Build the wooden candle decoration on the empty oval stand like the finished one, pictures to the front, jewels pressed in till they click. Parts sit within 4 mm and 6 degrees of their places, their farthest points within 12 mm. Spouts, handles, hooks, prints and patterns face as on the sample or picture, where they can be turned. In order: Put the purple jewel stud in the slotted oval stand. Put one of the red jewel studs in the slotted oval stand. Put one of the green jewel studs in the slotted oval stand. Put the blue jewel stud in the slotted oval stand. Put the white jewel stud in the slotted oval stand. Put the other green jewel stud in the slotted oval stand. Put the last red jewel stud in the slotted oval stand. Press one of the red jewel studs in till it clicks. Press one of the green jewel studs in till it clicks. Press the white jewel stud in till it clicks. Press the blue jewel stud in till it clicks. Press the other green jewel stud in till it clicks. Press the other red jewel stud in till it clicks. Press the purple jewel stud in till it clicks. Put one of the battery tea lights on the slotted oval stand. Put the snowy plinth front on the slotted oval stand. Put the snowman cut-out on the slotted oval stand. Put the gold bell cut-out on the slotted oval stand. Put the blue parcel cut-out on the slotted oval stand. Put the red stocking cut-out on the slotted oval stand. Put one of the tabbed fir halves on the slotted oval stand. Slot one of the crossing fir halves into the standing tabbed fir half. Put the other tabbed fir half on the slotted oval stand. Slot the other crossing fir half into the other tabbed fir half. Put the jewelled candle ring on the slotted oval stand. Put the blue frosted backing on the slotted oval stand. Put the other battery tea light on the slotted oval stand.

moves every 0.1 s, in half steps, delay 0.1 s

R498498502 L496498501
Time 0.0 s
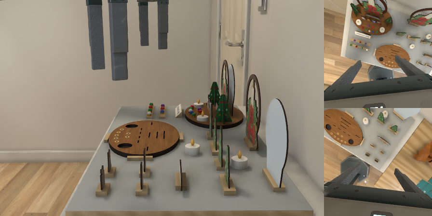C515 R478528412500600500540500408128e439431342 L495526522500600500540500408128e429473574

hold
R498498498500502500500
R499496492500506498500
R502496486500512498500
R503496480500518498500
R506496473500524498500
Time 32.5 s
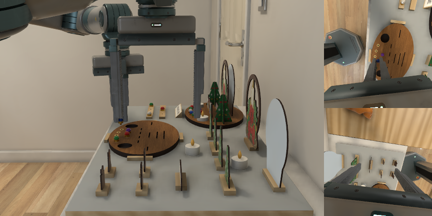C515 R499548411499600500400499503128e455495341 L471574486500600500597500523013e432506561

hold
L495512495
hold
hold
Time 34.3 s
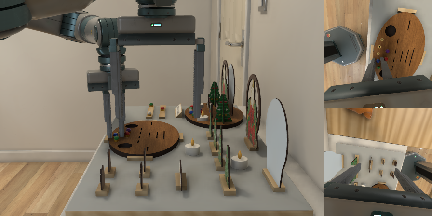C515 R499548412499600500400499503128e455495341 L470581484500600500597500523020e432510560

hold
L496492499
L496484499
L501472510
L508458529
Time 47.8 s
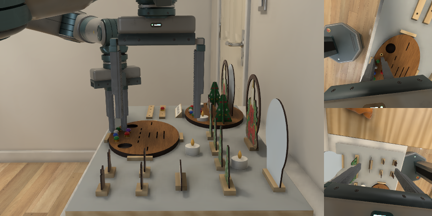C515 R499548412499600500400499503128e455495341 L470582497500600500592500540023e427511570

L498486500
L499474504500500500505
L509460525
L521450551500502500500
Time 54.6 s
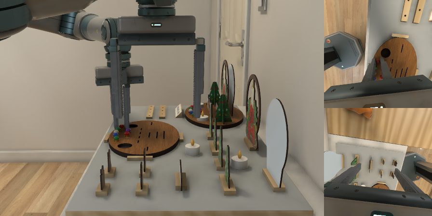C515 R499548412500600500400500503128e455495340 L472580503500600500597500523019e426508575

L496472501
hold
hold
L498494500
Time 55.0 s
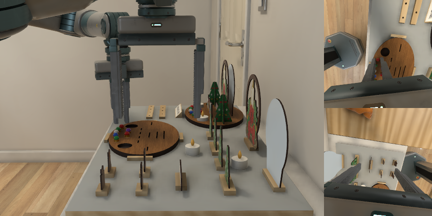C515 R499548412500600500400500503128e455495340 L472577503500600500597500523019e426506575

L498496500500500500481
hold
hold
L498498502
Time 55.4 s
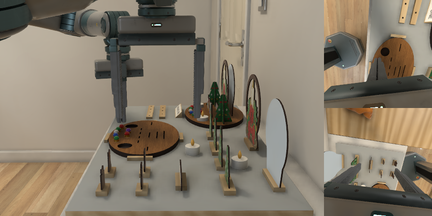C515 R499548412499600500400499503128e455495340 L472576503500600500597500523000e426506575

L498502502
L498508502
L498514502
L498516502
L498512500
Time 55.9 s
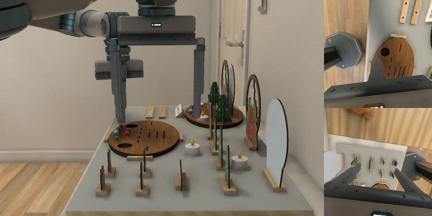C515 R499548412499600500400499503128e455495340 L472578503500600500597500523000e426507575

L498508500
hold
hold
L498512502
L498522502
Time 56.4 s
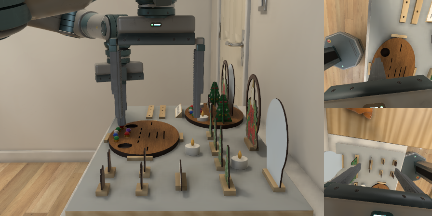C515 R499548412500600500400500503128e455495341 L472579503500600500597500523000e426507575

L496532501
L496540501
L496540501
hold
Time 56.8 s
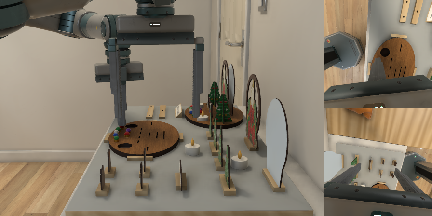C515 R499548412500600500400500503128e455495341 L472579503501600500597499523000e426508575

hold
L496510501
L496486499
L493478489
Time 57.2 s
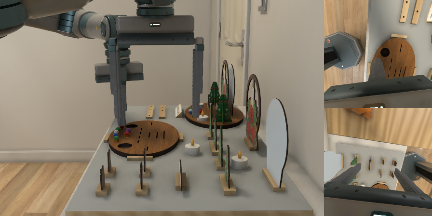C515 R499548412500600500400500503128e455495341 L472579503501600500597499523000e426508575

L489474474
L487478464
L485492462
L488510470
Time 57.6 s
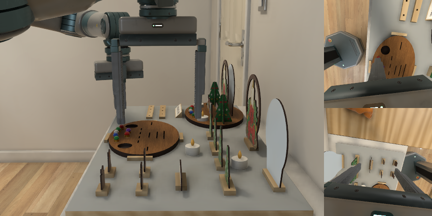C515 R499548412499600500400499503128e455495340 L471576499500600500597500523000e428506572

L492528483
L497540494
L496544499
L496540499
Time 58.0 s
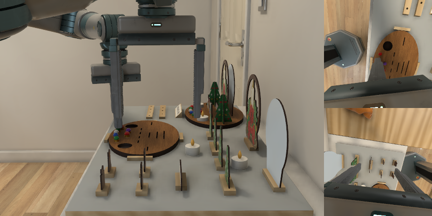C515 R499548412500600500400500503128e455495341 L470579497501600500597499523000e428508571

hold
hold
hold
hold
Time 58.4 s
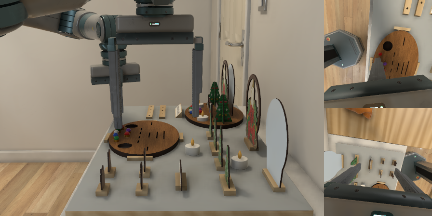C515 R499548412500600500400500503128e455495341 L470579497501600500597499523000e428508570

hold
L496510499
L496486497
L496478487
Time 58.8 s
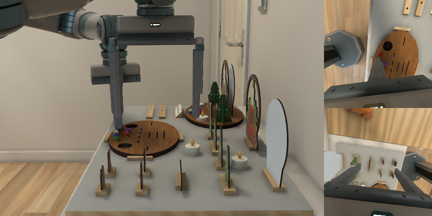C515 R499548412500600500400500503128e455495341 L470579497500600500597500523000e428508570

L493474475
L491478464
L491492462
L494510471
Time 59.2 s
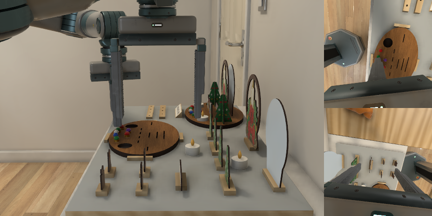C515 R499548411500600500400500503128e455495340 L470576491500600500597500523000e430507567

L496528483
L497540494
L498546500
L498540502
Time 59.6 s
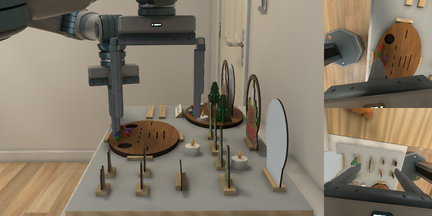C515 R499548412500600500400500503128e455495341 L470579490501600500597500523000e430508566

hold
hold
hold
hold
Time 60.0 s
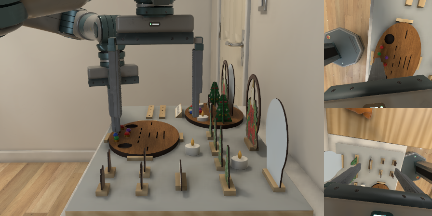C515 R499548412500600500400500503128e455495341 L470579490501600500597499523000e430509565

L496538501
L496534501
L496510501
L496486499
L498478488
L497474475
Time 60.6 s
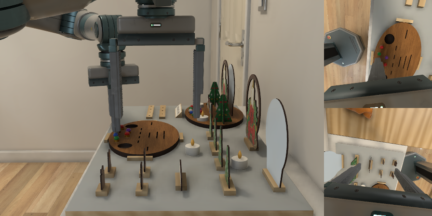C515 R499548412499600500400499503128e455495341 L470579490500600500597500523000e431508565

L497478463
L497492461
L498512471
L500528484
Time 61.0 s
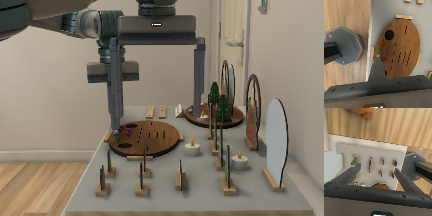C515 R499548411500600500400500503128e455495340 L470576485500600500597500523000e432507561

L499540494
L498544498
L496538499
L498538500
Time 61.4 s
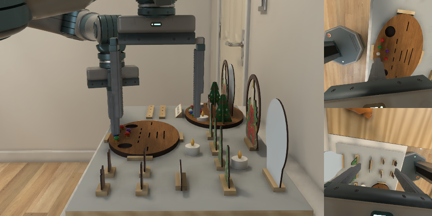C515 R499548412500600500400500503128e455495341 L470579484501600500597499523000e432509560

hold
hold
hold
hold
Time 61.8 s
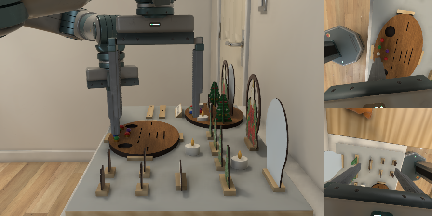C515 R499548412500600500400500503128e455495341 L470579484501600500597499523000e432509560

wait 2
L498510500
L498484498
L500476488
L501474474
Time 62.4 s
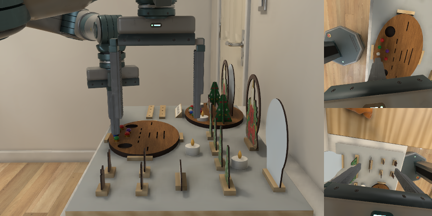C515 R500549412499600500400499503128e455495341 L470579483500600500597500523000e433508559

L501480464
L501492462
L502512472
L502528484500500500500
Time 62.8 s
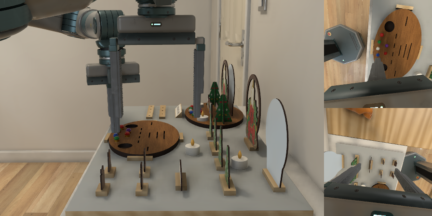C515 R499548411500600500400500503128e455495340 L471577478500600500597500523000e434507555

L501540494
L498544498
L498538500
L498538500
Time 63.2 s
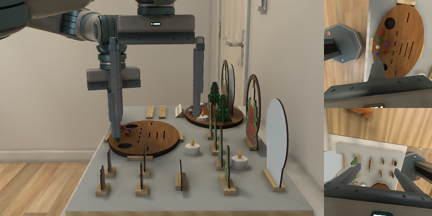C515 R499548412500600500400500503128e455495341 L471579477501600500597499523000e434508553

hold
hold
hold
hold
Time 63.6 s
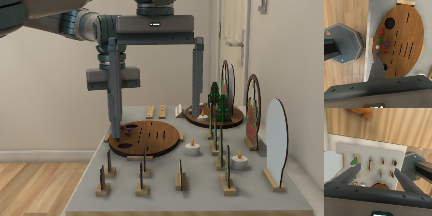C515 R499548412500600500400500503128e455495341 L471579477500600500597500523000e434508553

L498510500
L500484502e500500502
L504476513
L513474524
L518476535
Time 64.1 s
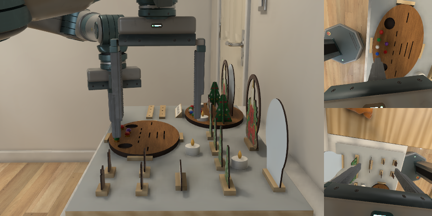C515 R500549411499600500400499503128e455495341 L472578477500600500597500523000e434508554

L519486539
L523496541
L523506539
L518516529
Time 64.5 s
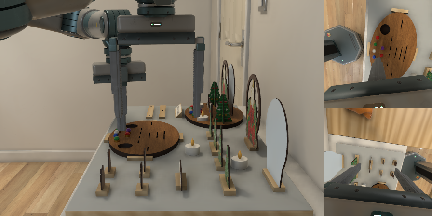C515 R499548412500600500400500503128e455495341 L475576483500600500597500523000e433507558

L510528517
L501540508
L497544504
L496540501
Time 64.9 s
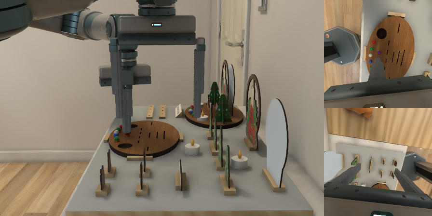C515 R499548412500600500400500503128e455495341 L477579486500600500597500523000e433508559

hold
hold
hold
hold
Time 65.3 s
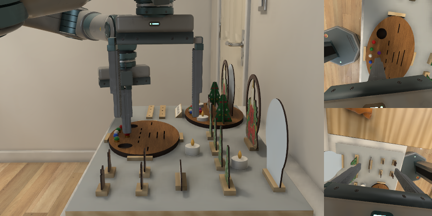C515 R499548412500600500400500503128e455495341 L477579486501600500597499523000e433508558

hold
L496510501
L497486504
L498478516
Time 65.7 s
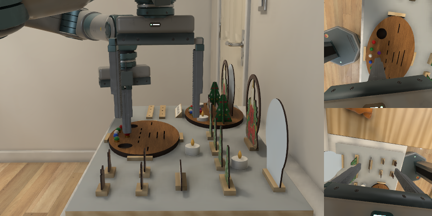C515 R499548412500600500400500503128e455495341 L477579486500600500597500523000e433508558

L498474530
L496478542
L494492546
L497510536
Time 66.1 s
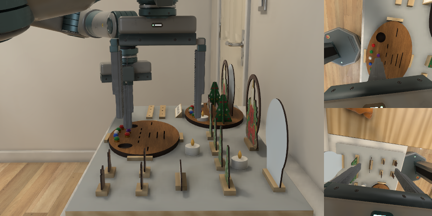C515 R499548412500600500400500503128e455495341 L477576491500600500597500523000e432506563

L499526522
L499540510
L497544504
L496540501
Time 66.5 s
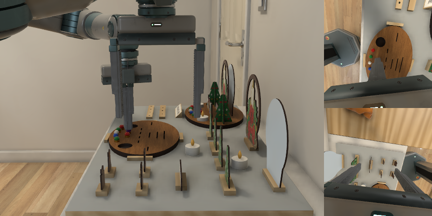C515 R499548412500600500400500503128e455495341 L478579493501600500597500523000e431508565

hold
hold
hold
hold
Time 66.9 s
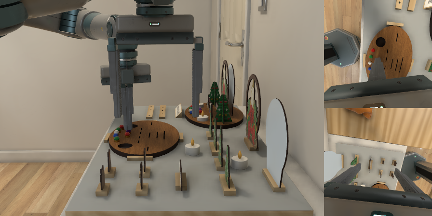C515 R499548412500600500400500503128e455495341 L478579493501600500597499523000e431508564

hold
L498512502
L498490502
L498476502
L497464506500500500540
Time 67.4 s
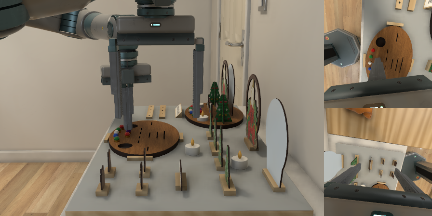C515 R499548412499600500400499503128e455495341 L478579493500600500597500523000e431507564

L497444526
L495434552
L496436588
L499444617
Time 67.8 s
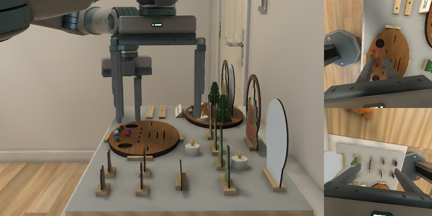C515 R499548411500600500400500503128e455495340 L478570499500600500597500523040e430502570

L500456639
L498462649
L498468655
L497470655
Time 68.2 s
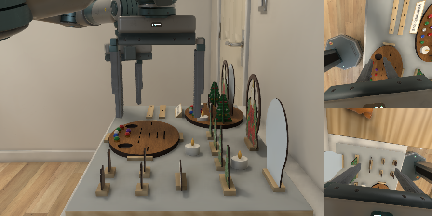C515 R499548412499600500400499503128e455495340 L478565518500600500597500523040e422498585

L498474655
L498474653500500500540
L499476643500500500540
L497478627502500500540
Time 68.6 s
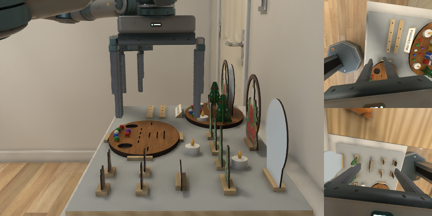C515 R499548412499600500400499503128e455495340 L478561541500600499597500523066e412495599

L497482598502500500540
L497488568502500500537
L499492540
hold
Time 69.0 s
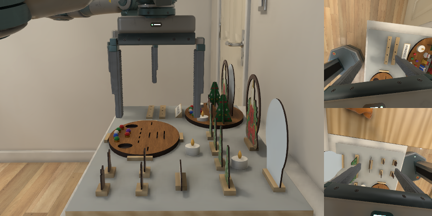C515 R499548412500600500400500503128e455495340 L478558556500600500597500523128e407493604

hold
hold
hold
R501500510500500498460e509498509
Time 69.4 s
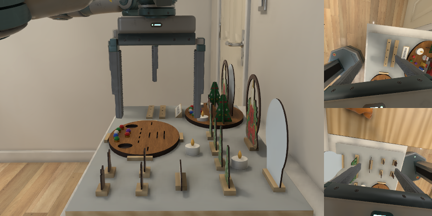C515 R499548412499600500400499503128e455495340 L478558557500600500597500523128e407493604

R505504521500500498460
R515512542500500498460
R522520563500500500463
R533528589
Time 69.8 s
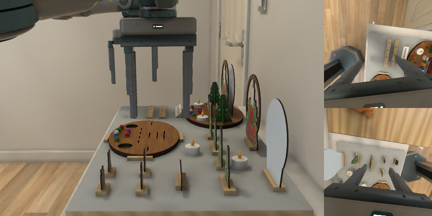C515 R501550416500600500400500503056e458496344 L478558557500600500597500523128e407492604

R540534608
R544538623
R547540629
R547540631
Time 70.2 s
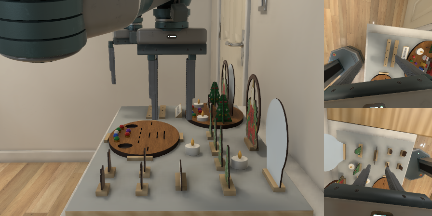C515 R508555433499600500400499503056e469502359 L478558557500600500597500523128e407492604

R547544629
R544548623
R542552612
R534556593
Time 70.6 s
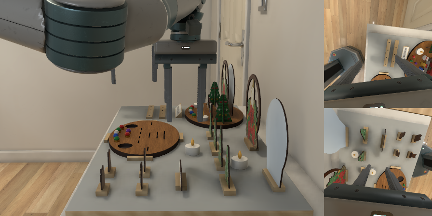C515 R515563452499600500400499503056e477508377 L478558557500600500597500523128e407492604

R527560572
R516554547
R509544525
R501528510
